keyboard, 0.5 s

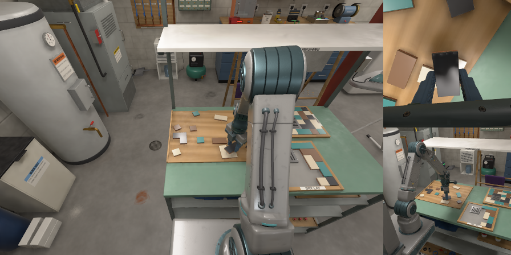R 206 651 495, -1 100 0, 54 0 -84, 38. Base. Camera 717, 0 72 69, 100 0 0

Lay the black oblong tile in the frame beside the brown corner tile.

> d119 s7 q19 x10
